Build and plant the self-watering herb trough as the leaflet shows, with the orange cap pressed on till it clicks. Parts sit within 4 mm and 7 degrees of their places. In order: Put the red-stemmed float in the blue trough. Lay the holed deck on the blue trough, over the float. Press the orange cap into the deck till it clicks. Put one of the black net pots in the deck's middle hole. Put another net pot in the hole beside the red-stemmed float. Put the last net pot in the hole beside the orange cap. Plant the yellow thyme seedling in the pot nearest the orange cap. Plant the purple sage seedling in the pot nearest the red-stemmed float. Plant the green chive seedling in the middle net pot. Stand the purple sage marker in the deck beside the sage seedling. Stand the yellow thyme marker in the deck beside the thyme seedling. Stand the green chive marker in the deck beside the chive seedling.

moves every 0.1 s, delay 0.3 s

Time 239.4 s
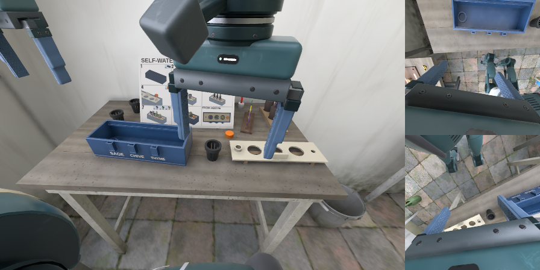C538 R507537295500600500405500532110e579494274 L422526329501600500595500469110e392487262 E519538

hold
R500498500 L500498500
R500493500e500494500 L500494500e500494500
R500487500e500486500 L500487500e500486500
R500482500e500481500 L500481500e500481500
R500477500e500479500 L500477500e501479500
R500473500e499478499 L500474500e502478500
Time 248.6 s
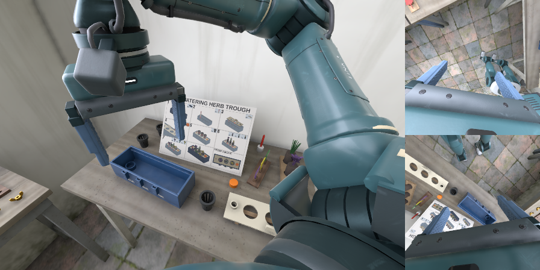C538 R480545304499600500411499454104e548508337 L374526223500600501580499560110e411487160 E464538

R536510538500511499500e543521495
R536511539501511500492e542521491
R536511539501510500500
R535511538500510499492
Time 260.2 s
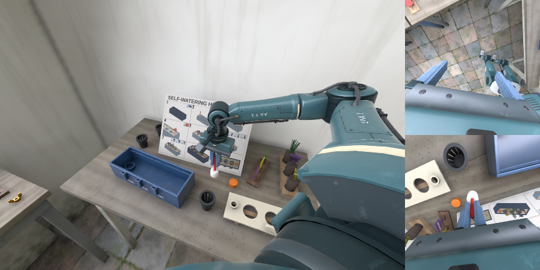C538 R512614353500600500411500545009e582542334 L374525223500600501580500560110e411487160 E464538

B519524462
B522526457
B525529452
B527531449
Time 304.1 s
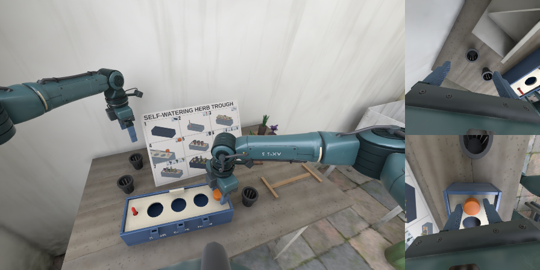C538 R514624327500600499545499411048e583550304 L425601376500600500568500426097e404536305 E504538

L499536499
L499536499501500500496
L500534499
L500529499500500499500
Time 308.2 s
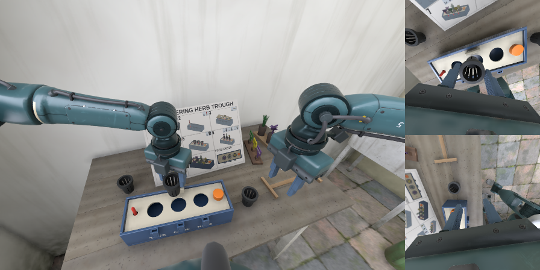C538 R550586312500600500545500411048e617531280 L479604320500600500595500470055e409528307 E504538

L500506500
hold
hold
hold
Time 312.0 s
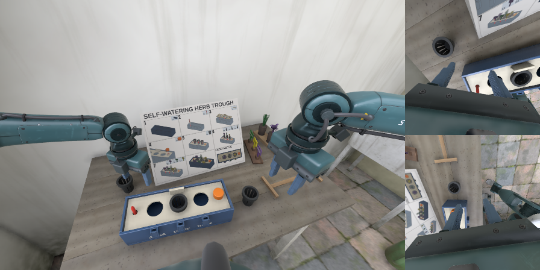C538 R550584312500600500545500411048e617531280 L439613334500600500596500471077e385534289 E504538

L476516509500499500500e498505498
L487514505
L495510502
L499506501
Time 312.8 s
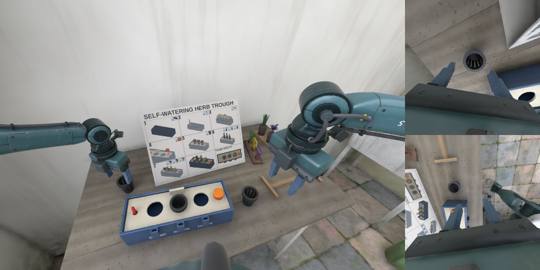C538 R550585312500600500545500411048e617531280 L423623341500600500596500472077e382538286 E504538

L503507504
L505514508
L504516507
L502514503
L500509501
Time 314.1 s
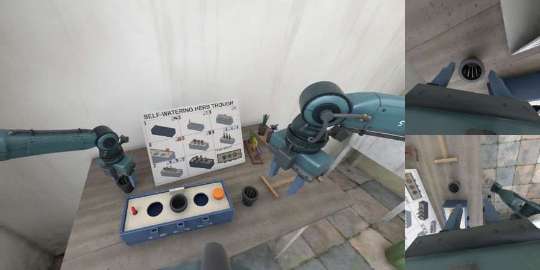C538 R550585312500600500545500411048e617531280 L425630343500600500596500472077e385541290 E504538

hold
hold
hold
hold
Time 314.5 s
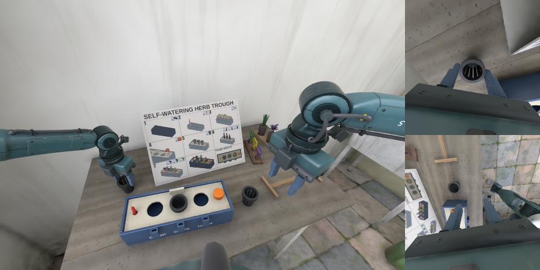C538 R550585312500600500545500411048e617531280 L425630343500600500596500472055e385541290 E504538

L500488500
L501475499
L506464494
L513459488e496482494
L520460483
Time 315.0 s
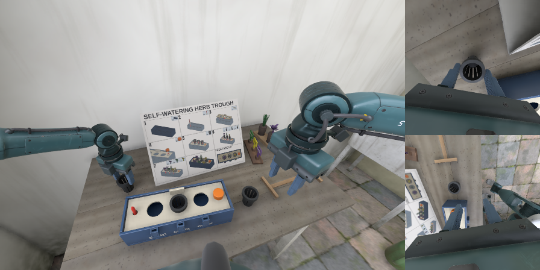C538 R550585312500600500545500411048e617531280 L425625343500600501596500472055e384539288 E504538

L526465479
L530472475
L533478472
L536484470
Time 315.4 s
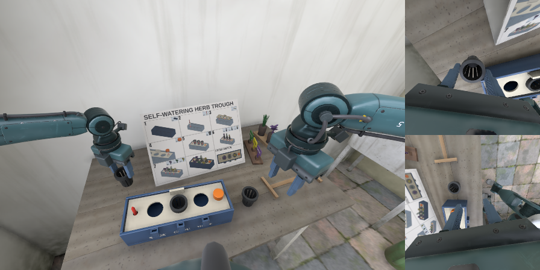C538 R550586312500600500545500411048e617531280 L433609336500600500596500472055e382533286 E504538

L537489469500500500500e511489510
L537497469
L535505471
L528512478
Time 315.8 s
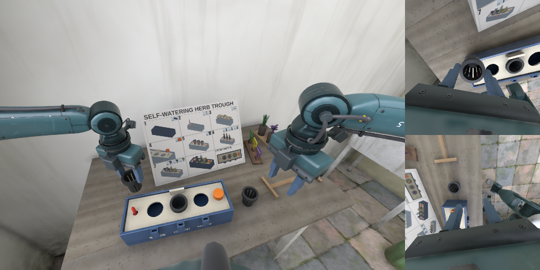C538 R550585312500600500545500411048e617531280 L449601324500600500596500472055e385528288 E504538

L518515486
L509514493
L503510497
L501505499
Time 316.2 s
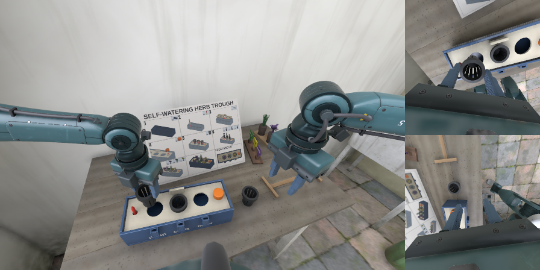C538 R550585312500600500545500411048e617531280 L461605314500600500596500472055e392528295 E504538

L500502500
hold
hold
hold
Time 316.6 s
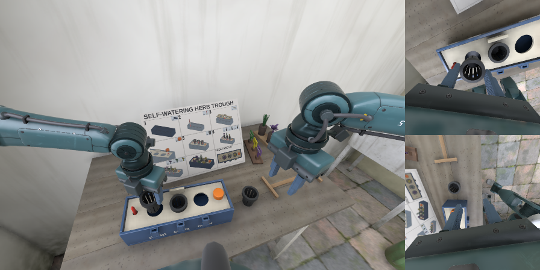C538 R550585312500600500545500411048e617531280 L462607313500600500596500472055e393530296 E504538

L501510501
L502520502
L502525501e507508507
L501525501
L500520500
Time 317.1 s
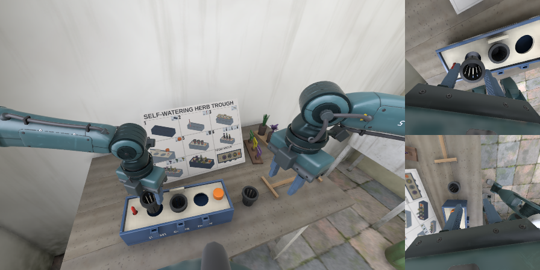C538 R550585312500600500545500411048e617531280 L462610313500600500596500472055e393532297 E504538

L500515500
L500510500
L500507500
L500504500
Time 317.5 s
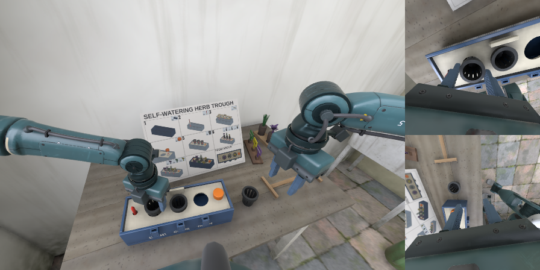C538 R550585312500600500545500411048e617531280 L462620313500600500596500472055e395536299 E504538

L500502500
hold
hold
L500501500
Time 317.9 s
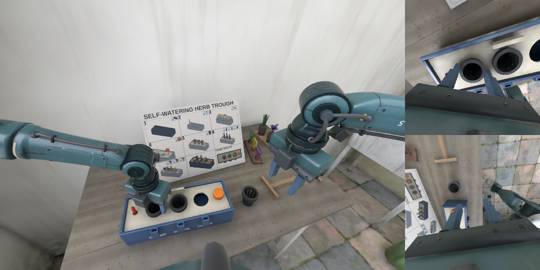C538 R550585312500600500545500411048e617531280 L462623313500600500596500472055e396537299 E504538

L500501500500500500512
hold
hold
hold
hold
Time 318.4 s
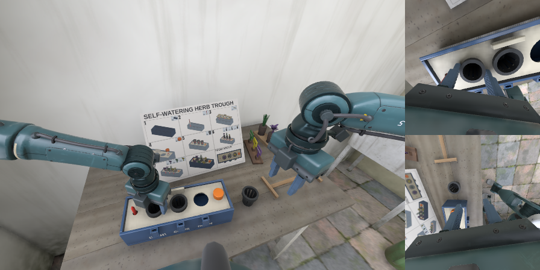C538 R550585312500600500545500411048e617531280 L462623313500600500596500472061e396537299 E504538

hold
R497510507500497500500 L500487500
R495519514500493500504 L499473501
R494523516500488500500 L498460503
R494522515500484500508 L497452504e493475490
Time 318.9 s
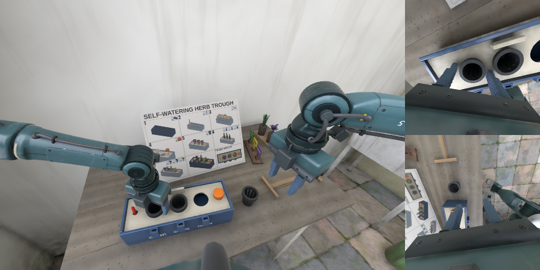C538 R549586313500600500547500411048e617532281 L462621313500600500596500472067e395536299 E504538

R495522514500482500500 L497448504
R495522514501482501507 L497449504
R495522514501481501500 L497458505
R495522514500481500508 L497469504
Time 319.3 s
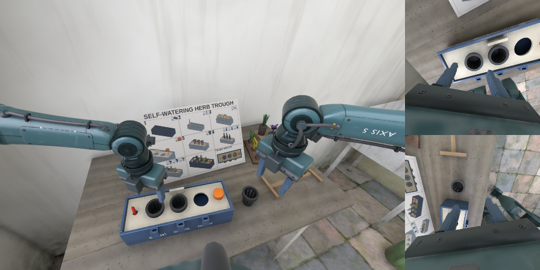C538 R547596319500600500565499424060e613536285 L461601315500600500596500472067e392526295 E504538

R495523513500482500500 L498480503
R496524512501482500503 L499489502
R496524511501482500500 L500496501
R496523510500483500500 L500499501
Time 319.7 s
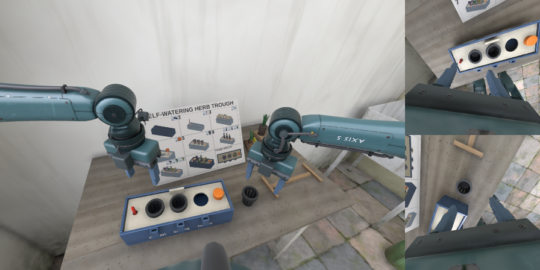C538 R545606325500600500584500445075e609541289 L460587317500600500596500472067e390521292 E504538

R497524509500486500500
R497524507500490500500
R498518504e496504503
R499510502501499500500
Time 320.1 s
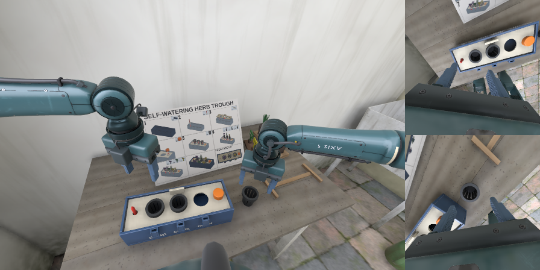C538 R543617330500600500595500468078e606546292 L460586317500600500596500472067e390521292 E504538

R500505501
hold
R501501500
hold
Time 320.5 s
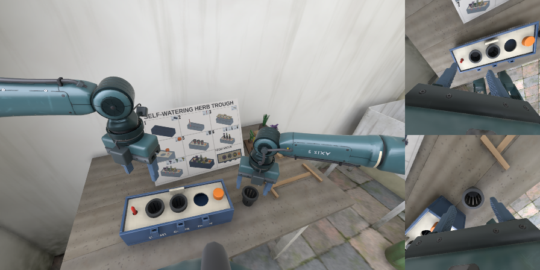C538 R543622331500600500596500472078e604548293 L460586317500600500596500472067e390521292 E504538

hold
R502510501
R503518503
R502517502
R501511501
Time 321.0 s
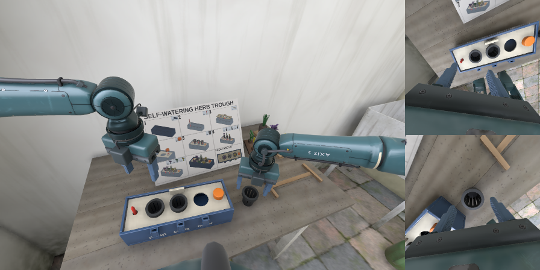C538 R543623331500600501596500472078e604549293 L460586317500600500596500472067e390521292 E504538

R500506500
hold
R500501500
R500501500500500500475
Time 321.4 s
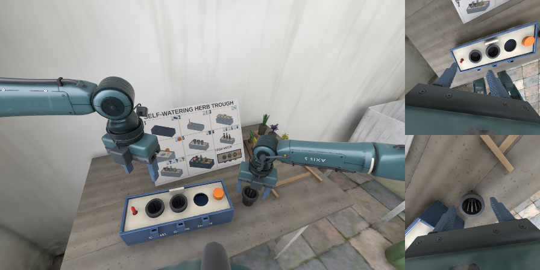C538 R544630332500600500596500472078e603551293 L460586317500600500596500472067e390521292 E504538

hold
hold
hold
hold
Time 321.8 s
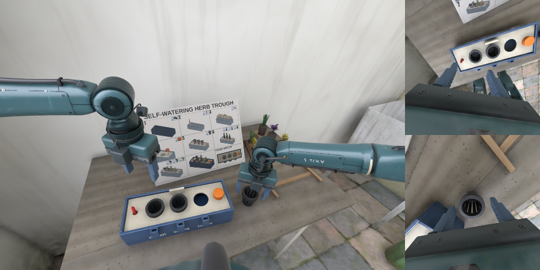C538 R544630332500600500596500472072e603551293 L460586317500600500596500472067e390521292 E504538

hold
hold
hold
R499487500
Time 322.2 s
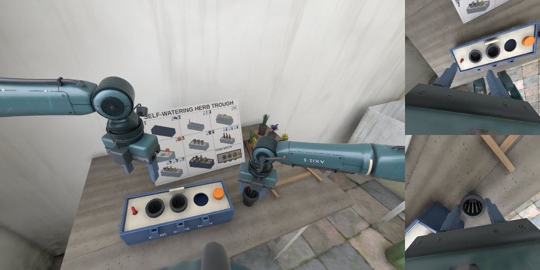C538 R544630332500600500596500472055e603551293 L460586317500600500596500472067e390521292 E504538

R496473499
R489462498
R482457497
R475456496
R472460495
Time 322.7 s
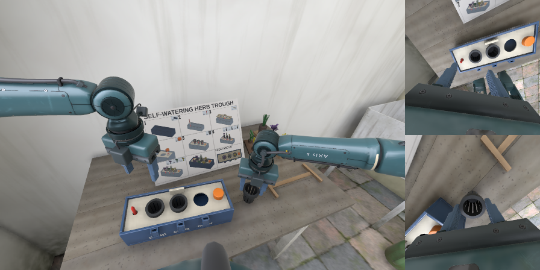C538 R542620331500600501596500472055e603547293 L460586317500600500596500472067e390521292 E504538

R475469496
R479479496
R485489498e489492506
R491497499e493495504 Le502497500
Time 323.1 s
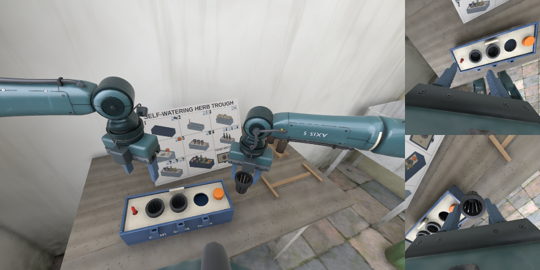C538 R531603330500600501596500472055e598540298 L460586317500600500596500472067e390521292 E504538

R496501500
hold
R500502500
hold
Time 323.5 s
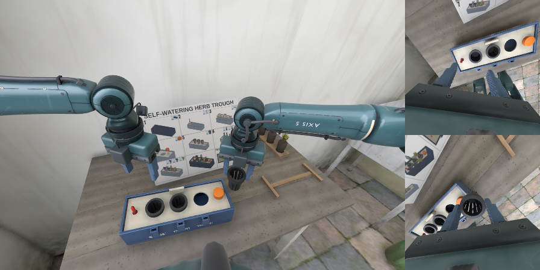C538 R526600329500600500596500471055e594538300 L460585317500600500596500472067e391520291 E504538

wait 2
B500499502
B499496506
B499493513
B498488521
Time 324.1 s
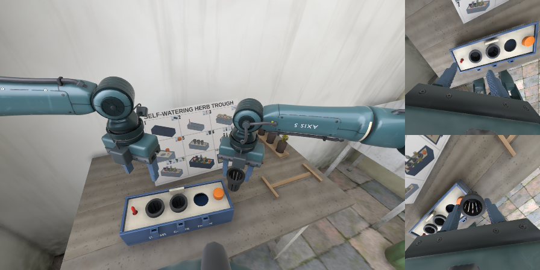C538 R526601329500600500596500471055e594538300 L460586317500600500596500472067e391520291 E504538

B498484529
B497481535
B497478541
B496474547
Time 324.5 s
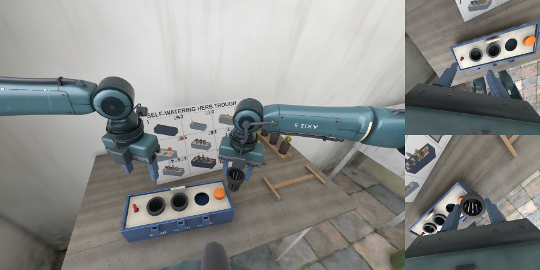C538 R526601329500600500596500471055e594538300 L460586317500600500596500472067e391520290 E504538

B496471552
B496468557
B496466561
B496465564
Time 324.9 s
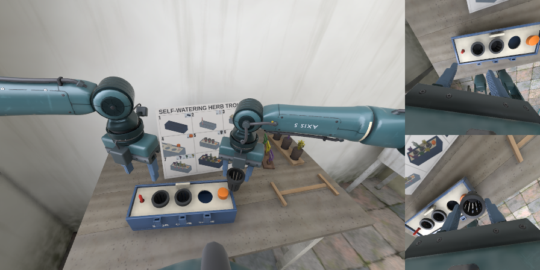C538 R526601329500600500596500471055e594538301 L460586317500600500596500472067e391520289 E504538

B495464567
B495463568
B495462569
B496461570
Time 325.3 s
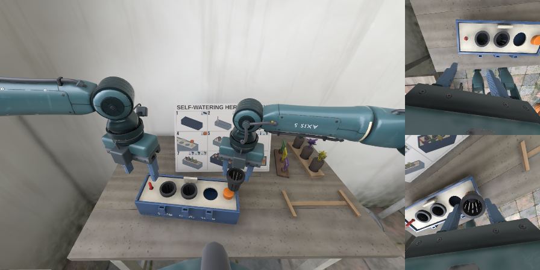C538 R526601329500600500596500471055e594538302 L460586317500600500596500472067e391520288 E504538

B496461569
B496462567
B496464565
B496466564
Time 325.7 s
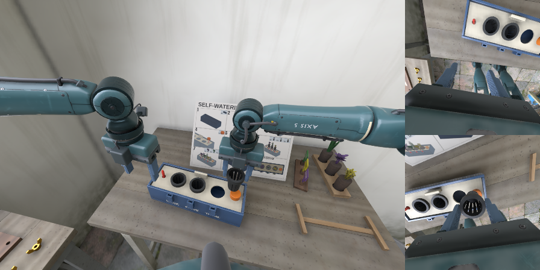C538 R526601329500600500596500471055e594538302 L460586317500600500596500472067e391520288 E504538

R500500500 B496467560
B496470555
B496473550
B496475545
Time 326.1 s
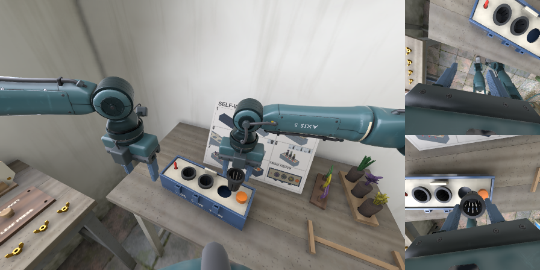C538 R526601329500600500596500471055e594538301 L460586317500600500596500472067e391520289 E504538

B497478539
B497482533
B498486526
B498490519
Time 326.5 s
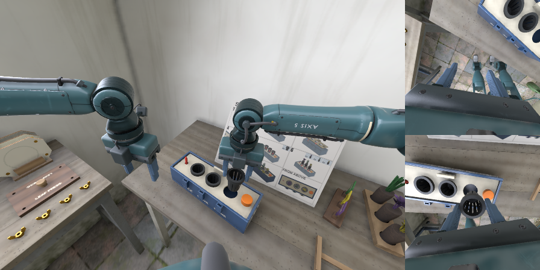C538 R526601329500600500596500471055e594538301 L460586317500600500596500472067e391520290 E504538

B499494512
hold
hold
hold
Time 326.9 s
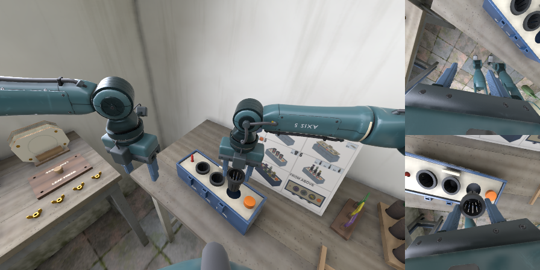C538 R526601329500600500596500472055e594538300 L460586317500600500596500472067e390520291 E504538

R502504500500496500500
R503507501500491500500
R503509501500487500500
R502510501500485500500
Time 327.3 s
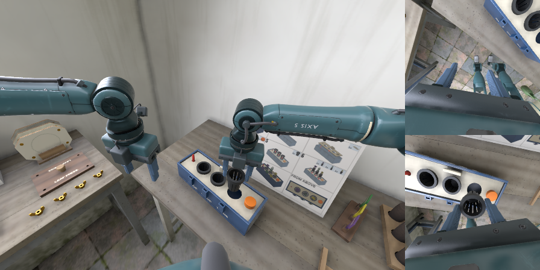C538 R526601329500600501596500472055e595538299 L460586317500600500596500472067e391520291 E504538

R502509500500487500500
R501507500500490500500
R500505500500494500500
R500504500500497500500
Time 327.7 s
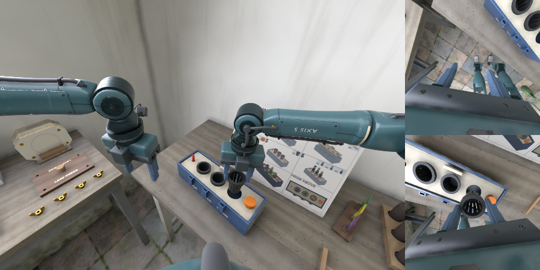C538 R527605329500600500600500491055e595540299 L460586317500600500596500472067e391520291 E504538

R500503500
R500502500
R500501500
hold
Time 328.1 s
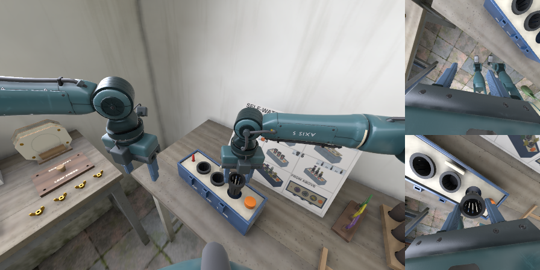C538 R527607329500600500600500499055e595541299 L460586317500600500596500472067e391520291 E504538

hold
R501510500
R502520501
R502525501
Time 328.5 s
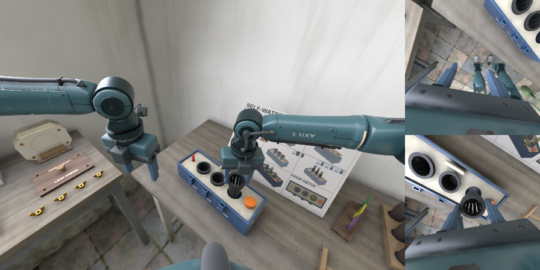C538 R527607329500600500600500499055e595542299 L460586317500600500596500472067e391520291 E504538

R500525500
R500521500500499500500
R500516500
R500511500
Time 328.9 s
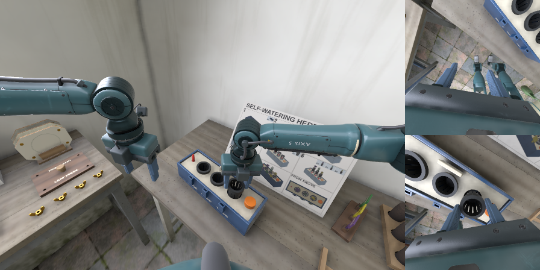C538 R528617330500600500600500499055e594546299 L460586317500600500596500472067e390520291 E504538

R500507500
R500504501
hold
hold
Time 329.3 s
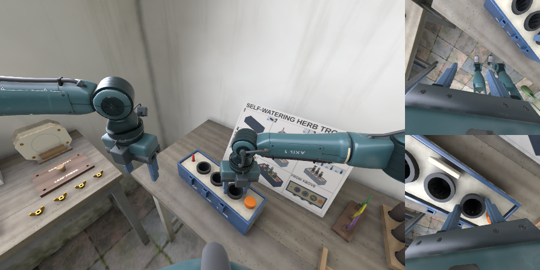C538 R528623329500600500600500500055e594549299 L460586317500600500596500472067e391520291 E504538

hold
R500501500
R500501500500500500512
hold
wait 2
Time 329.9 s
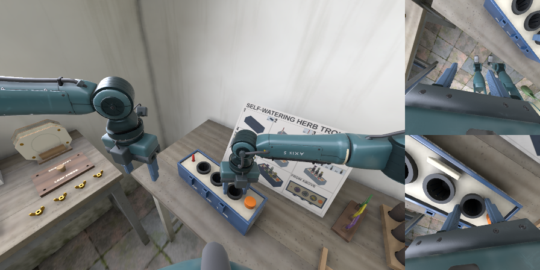C538 R528623330500600500600500500060e594550299 L460586317500600500596500472067e391520291 E504538

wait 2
R502488499
R508477497
R523475491
R538479485
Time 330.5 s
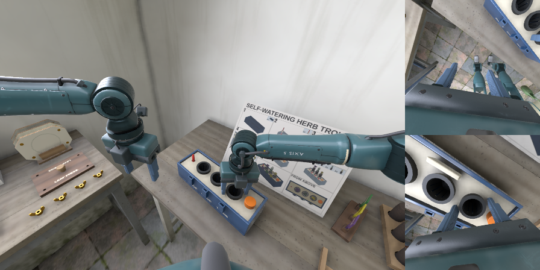C538 R528623329500600500600500500067e594549299 L460586317500600500596500472067e391520291 E504538

R546484483e541485470
R549488482
R549491481
R549493481500500500497
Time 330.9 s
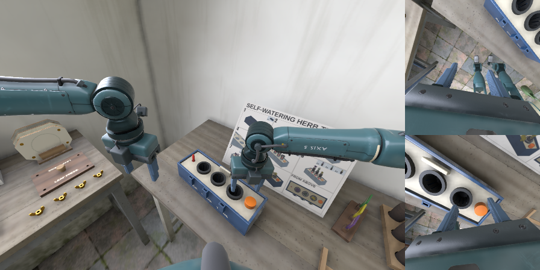C538 R540613325500600500600500500067e608543290 L460586317500600500596500472067e391520291 E504538

R550495482
R550496482
R549496482
R549497482499500499497
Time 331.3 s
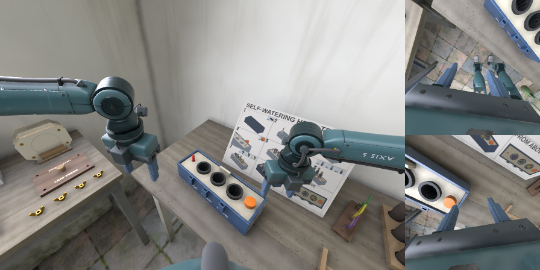C538 R561609317499600501600501500064e624541272 L460586317500600500596500472067e390520291 E504538

R550498481
R549498481
R549499482
R550499482500500500497
